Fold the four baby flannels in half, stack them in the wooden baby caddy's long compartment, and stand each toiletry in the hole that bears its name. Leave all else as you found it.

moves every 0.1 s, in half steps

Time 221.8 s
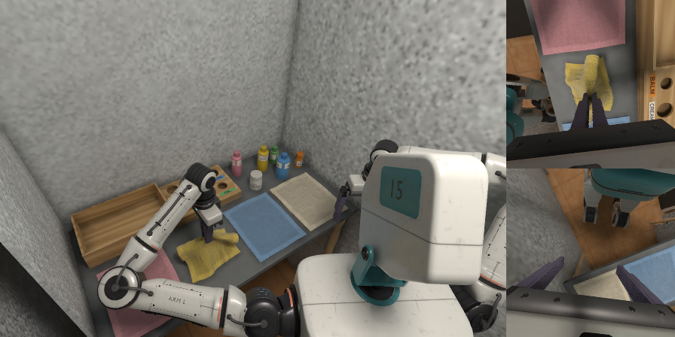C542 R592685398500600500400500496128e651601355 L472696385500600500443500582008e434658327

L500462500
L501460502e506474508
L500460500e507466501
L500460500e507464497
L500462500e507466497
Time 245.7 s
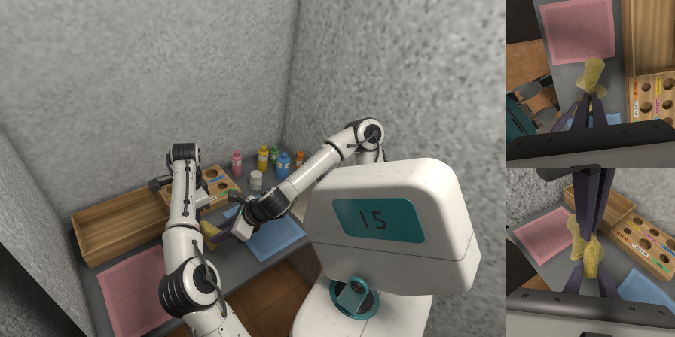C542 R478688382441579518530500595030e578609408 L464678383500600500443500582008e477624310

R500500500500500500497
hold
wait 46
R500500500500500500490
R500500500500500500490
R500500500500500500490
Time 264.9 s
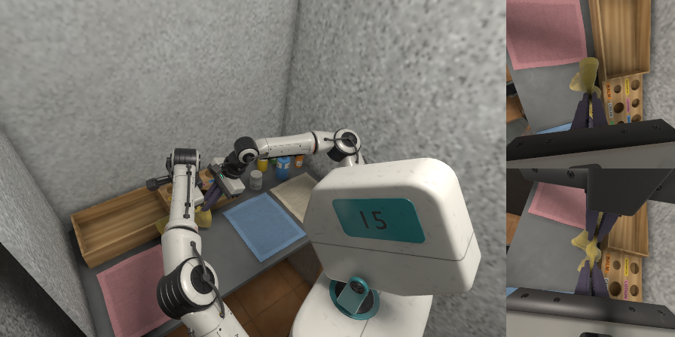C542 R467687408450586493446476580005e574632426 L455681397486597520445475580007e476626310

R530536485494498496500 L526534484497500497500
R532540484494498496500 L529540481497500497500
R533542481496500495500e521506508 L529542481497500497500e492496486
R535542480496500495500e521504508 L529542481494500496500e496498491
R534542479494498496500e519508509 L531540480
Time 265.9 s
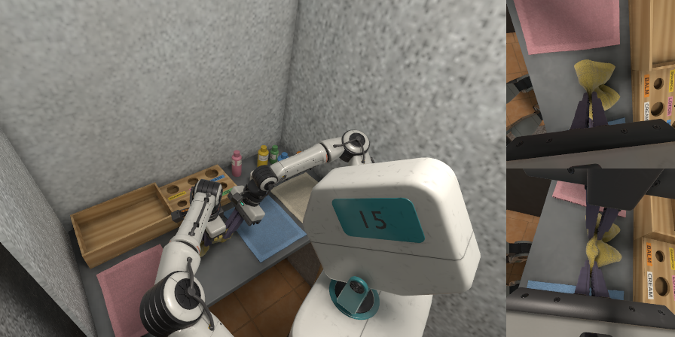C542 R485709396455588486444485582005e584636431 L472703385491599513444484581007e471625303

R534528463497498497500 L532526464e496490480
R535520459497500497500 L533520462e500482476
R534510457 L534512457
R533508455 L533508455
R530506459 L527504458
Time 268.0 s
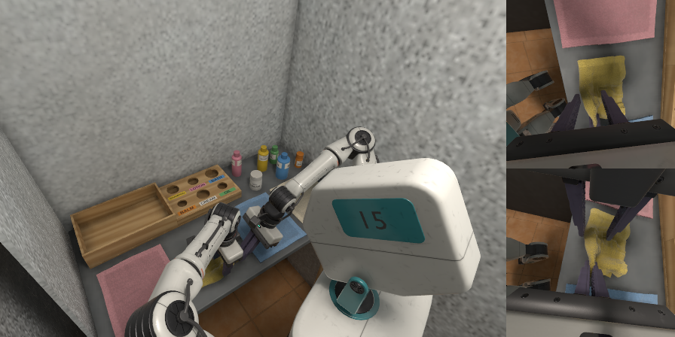C542 R498713379456589484444487582005e587632430 L483707368493599511444487582051e470619291

L478488479500500500505
L472488475
L471492473
L470496471
L469496474500500500503e491500469
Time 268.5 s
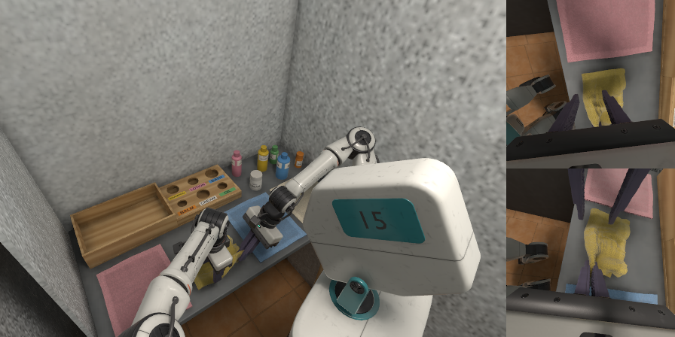C542 R498713379456589484444487582005e587632430 L476704362493599511444487582056e466620283

L471498478
L476498480
L485500485
L490500491
hold
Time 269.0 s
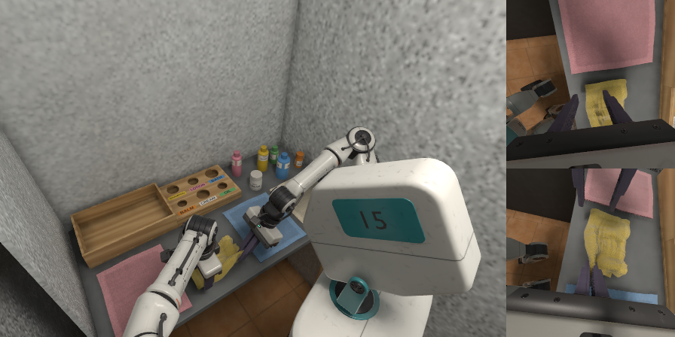C542 R498713379456589484444487582005e587632430 L470704357493599511444486582059e464620277

hold
L500500500
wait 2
L500502500500500500497
L500504500500500500487
L500506500
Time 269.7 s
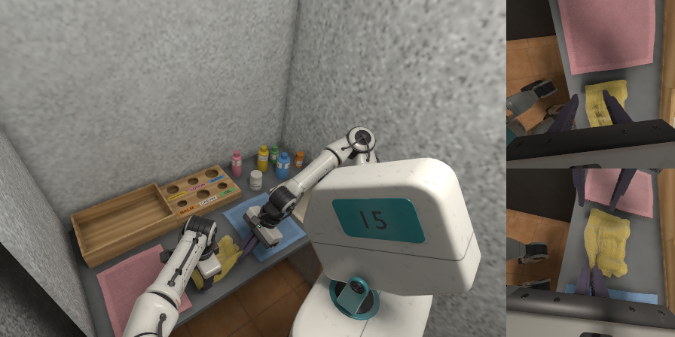C542 R498713379456589484444487582005e587632430 L470704357493599511444487582052e464620277

L500510500500500500478
L500518500
L500524500
L500528500
L500528500e501502506
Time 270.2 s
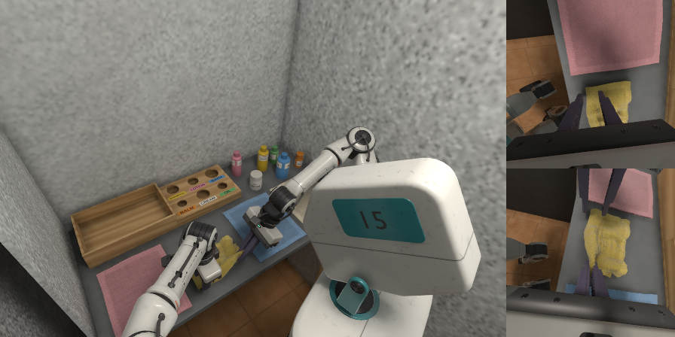C542 R498713379456589484444487582005e587632430 L470710357493599511444487582037e463622278

L500526500
L500520500501500502500
L500514500
L500510500
hold
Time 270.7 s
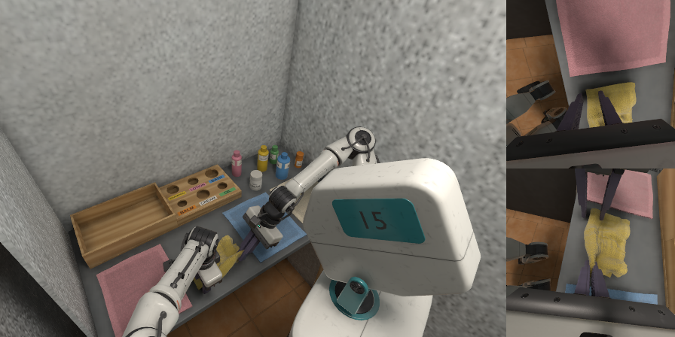C542 R498713379456589484444487582005e587632430 L470715357492599511444486582037e463623279

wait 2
L500500500
L500502500
hold
L500504500
hold
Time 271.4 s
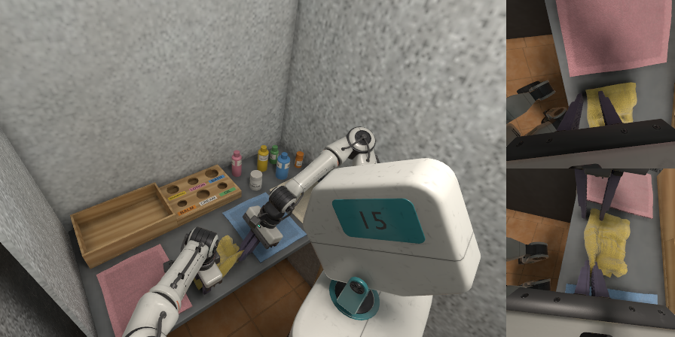C542 R498713379456589484444487582005e587632430 L470715357492599512444486582037e463623280

hold
hold
L498500501
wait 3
L500502500
hold
L500502500
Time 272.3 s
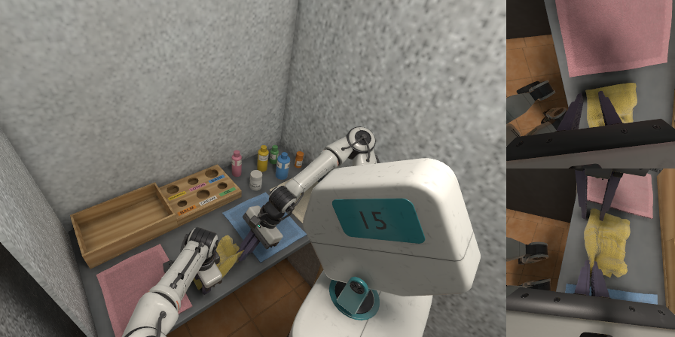C542 R498713379456589484444487582005e587632430 L470716357492599511444486582037e462623280

L500502500
L500504500
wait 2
L500502500
hold
L500502500
L500504500500500500496
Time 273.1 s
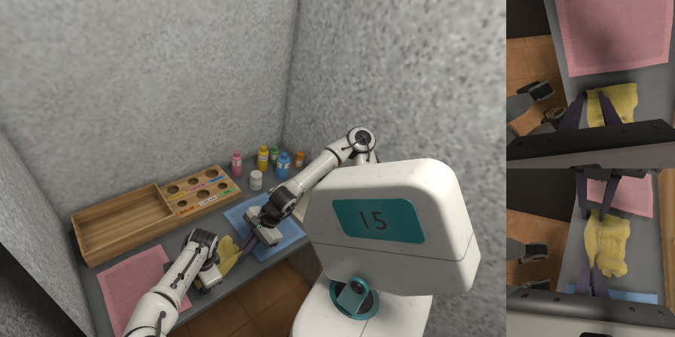C542 R498713379456589484444487582005e587632430 L470716357492599512444486582037e462624280

L499504503
hold
hold
L500502500500500500495
R500502500 L498504501
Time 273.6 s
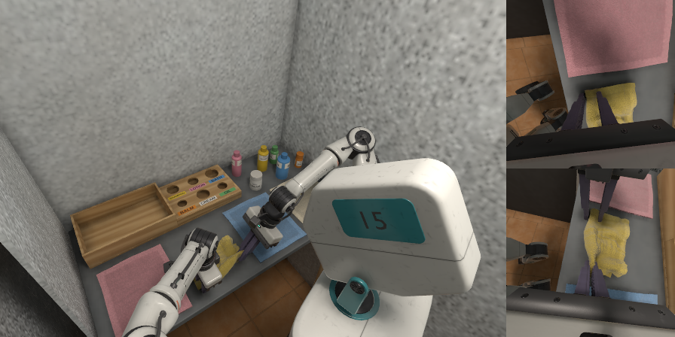C542 R498713379456589484444487582005e587632430 L470717357492599512444485582028e462624280

hold
hold
L500504500499500498495
hold
L500504500497500499495
hold
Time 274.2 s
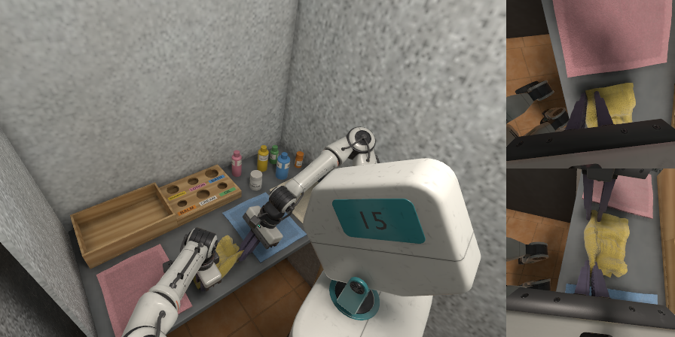C542 R498713379456589484444487582005e587632430 L470717358492599512444486582019e462624281

hold
hold
L500506500500500500495
hold
hold
L499506498
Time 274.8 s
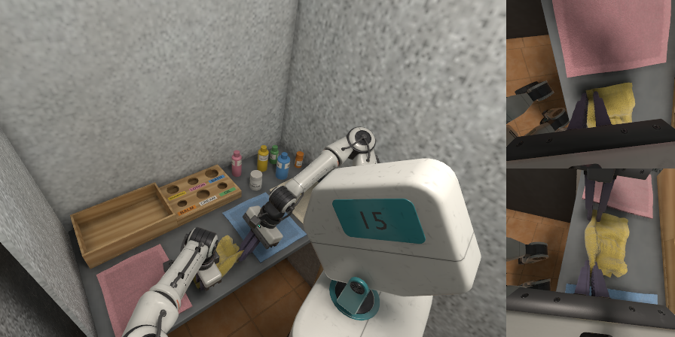C542 R498713379456589484444487582005e587632430 L469717358491599512444485582014e462624281

L499504498499500498495
hold
L500506500
hold
L500506500497500499496
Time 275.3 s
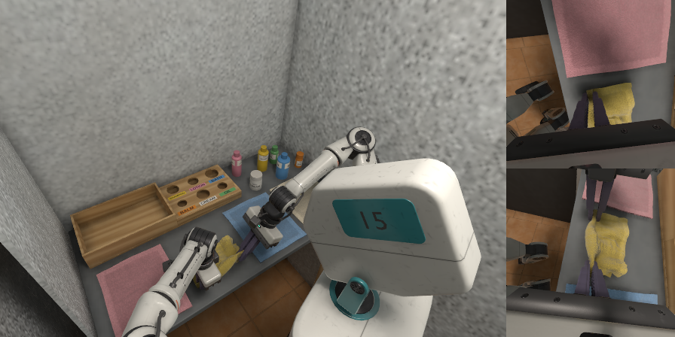C542 R498713379456589484444487582005e587632430 L469716358492599512444485582010e462624280

hold
L500504500
hold
L500506500500500500495
hold
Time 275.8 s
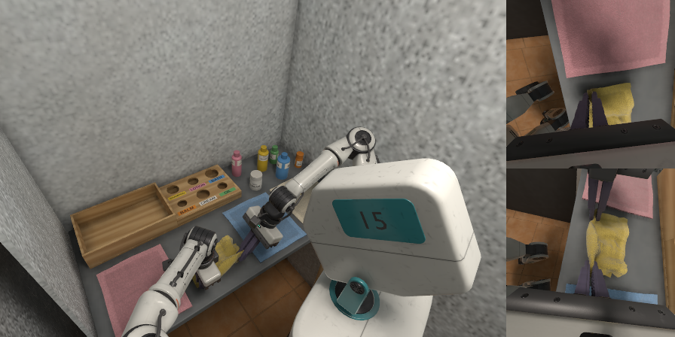C542 R498713379456589484444487582005e587632430 L469716358491599512444486582007e462624281

hold
L500506500
hold
hold
L502504499
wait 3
R500498500499500498500 L501500502
R501496502502502495500 L499494503
R500490504505504491500 L498484505
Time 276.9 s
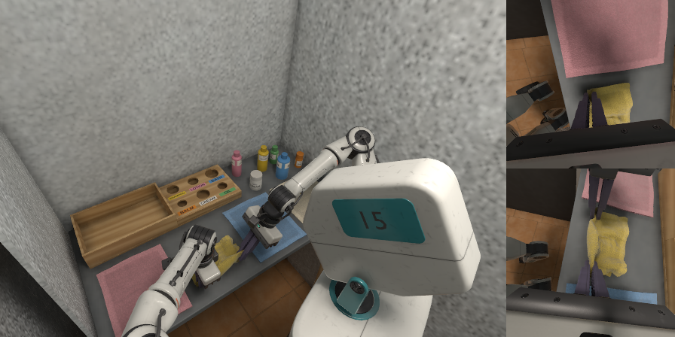C542 R498713379458590486444487582005e586632429 L469715359492599511444486582005e462624281

R497480508506504489500 L497472508499500498500
R498474510508504488500 L495464509
R497472512510506487500 L493460509
R497470512512506486500 L490458513502500499500e508488499
R495470513511504484500 L490458513502500499490
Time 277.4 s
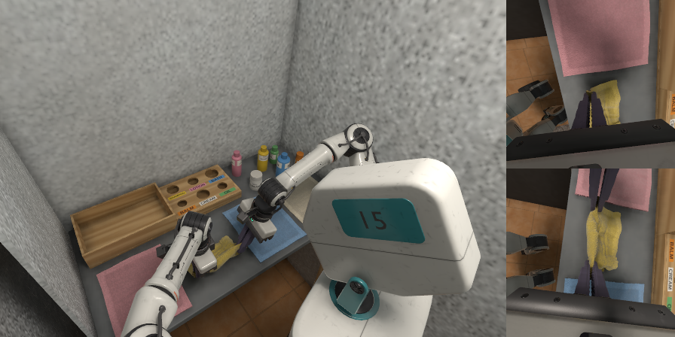C542 R497705383469595496447486584005e581626424 L467704361493599512444486582005e463622281

R495470513510502487500 L490458511
R495468513508502488500 L490460513
R496468515509502490500 L490460513
R494468516510500489500 L488460514
R492466517510500489500 L487460514e510488509
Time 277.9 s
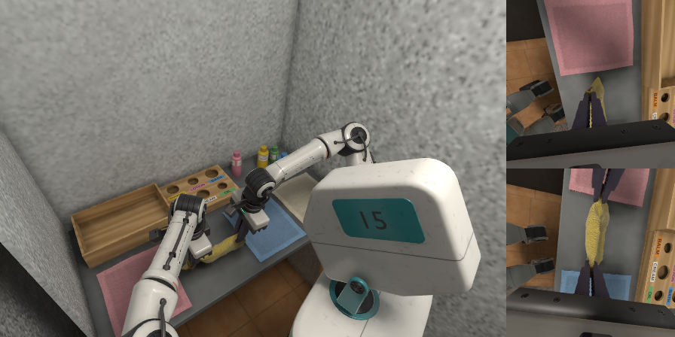C542 R495696387480598505446485583005e575621419 L464693365493599512444486582005e465621282

R491466519509500490500 L487460514503500501500e513488510
R489466520509500490500 L487460516503500503500e510490509
R489466520509500492500 L487464516e508494509
R488468518508500492500 L487466514503500501500
R492472517507500495500 L490472513
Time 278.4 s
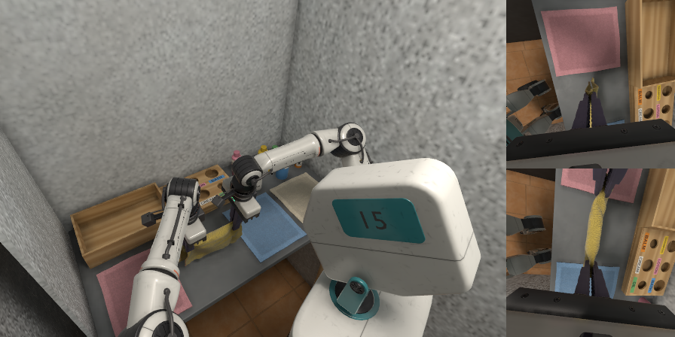C542 R492687392489599512445483582005e570618413 L461683369492599514444484582005e468618285

R494480511505500496500 L491480510501500502500
R496488506504500498500 L494488507501498502500
R497496503
hold
hold
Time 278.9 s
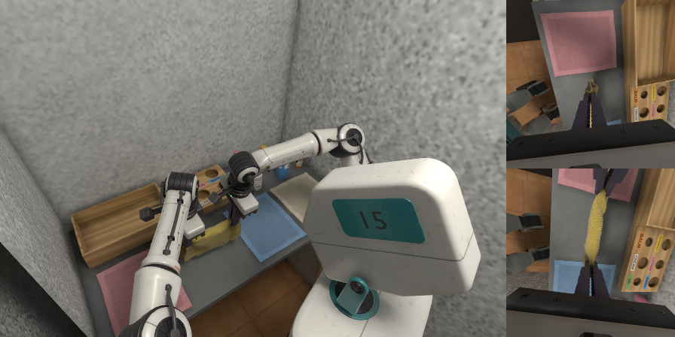C542 R492685393490598515445482581005e568617412 L460681370491599514444484581005e468618286

hold
hold
hold
hold
hold
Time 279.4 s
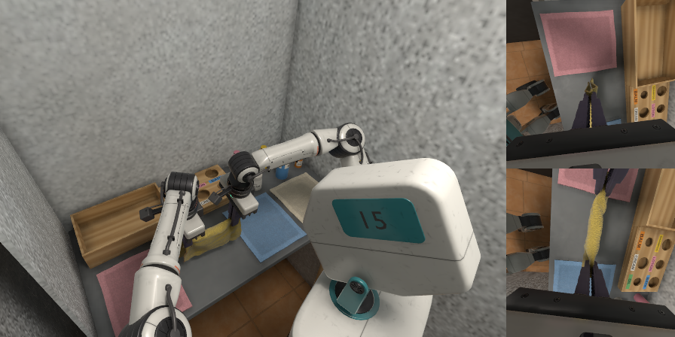C542 R492685393490598515445482581005e568617412 L460681370491599514444484581005e468618286

hold
hold
hold
hold
hold
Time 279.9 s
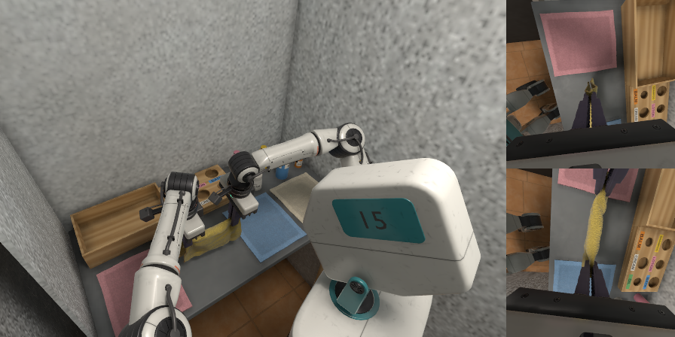C542 R492685393490598515445482581005e568617412 L460681370491599514444484581005e468618286

hold
hold
hold
hold
hold
hold
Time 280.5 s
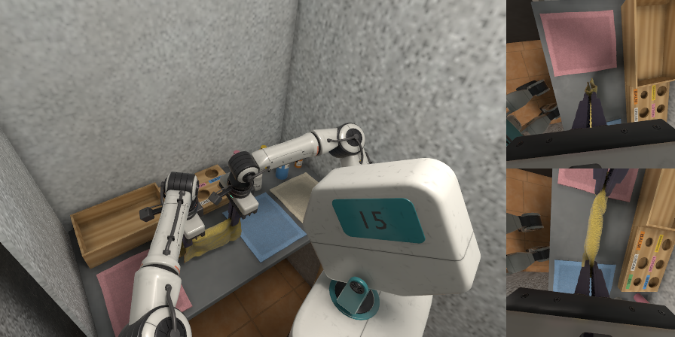C542 R492685393490598515445482581005e568617412 L460681370491599514444484581005e468618286

B503500500
B515500500
B531500500
B544500500
B550500500
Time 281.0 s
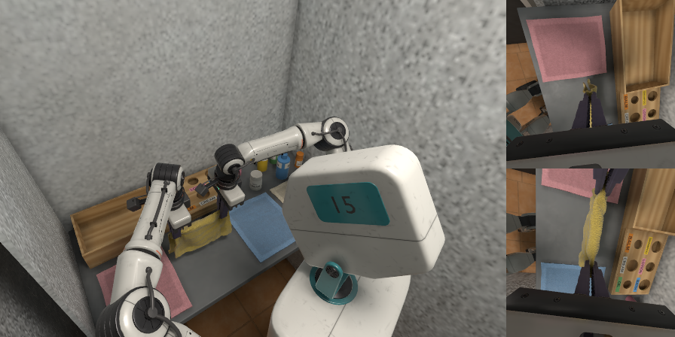C542 R483685400489598515445482581005e559617419 L450681377491599514444483581005e459618293

B549500500
B542500500
B528500499
B511500499
hold
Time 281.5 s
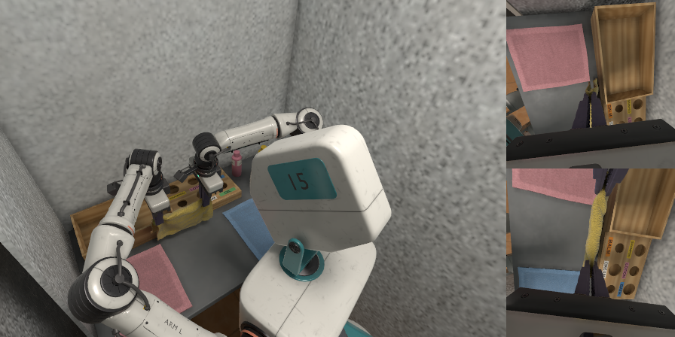C542 R468685412490598514445483582005e544617431 L435681390491599514444484581005e444618305

hold
hold
hold
hold
hold
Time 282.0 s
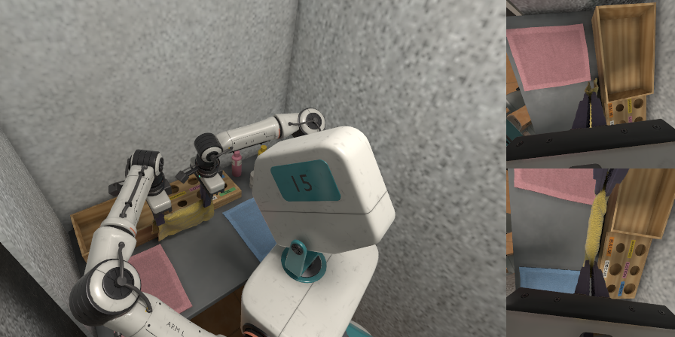C542 R468685412490598515445482581005e545617430 L436681389491599514444484581005e445618305

hold
hold
hold
hold
R500496500 L500496500
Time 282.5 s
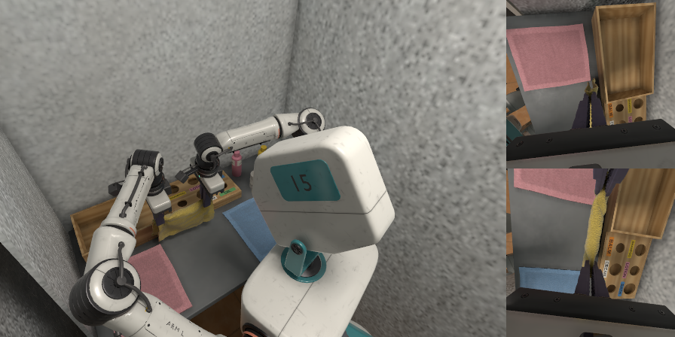C542 R468685412490598515445482582005e545617430 L436681389491599514444484581005e445618305

R500482500e500482500 L500482500e500482500
R500466500e500464500 L500466500e500464500
R500454500e500456500 L500454500e500456500
R500450500e501456497 L500448500e503456501
R500452500e501458497 L500452500e503458501
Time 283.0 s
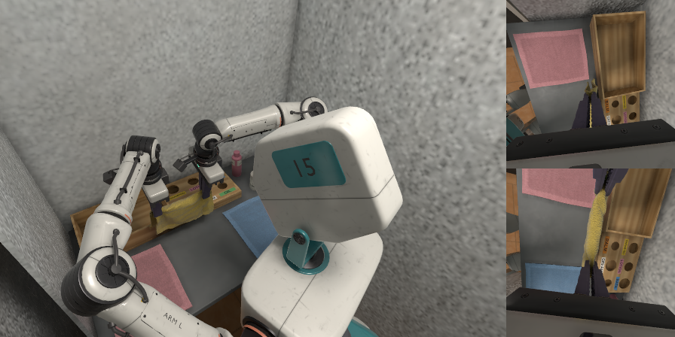C542 R468674412490598514445482582005e545608430 L436669389491599514444484581005e445609305

R501460497e500462500 L502460499e500460500
R499466498e499462503 L500466500e497462499
R500476500e499466503 L498476501e497466499
L500492500
hold
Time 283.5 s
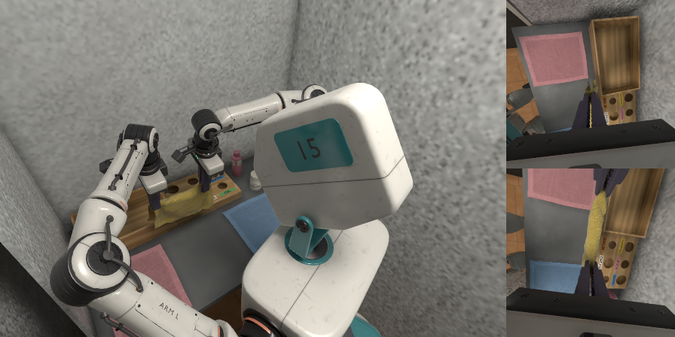C542 R468667412490598515445482581005e545599430 L436663389491599514444484581005e445600305

hold
hold
hold
hold
hold
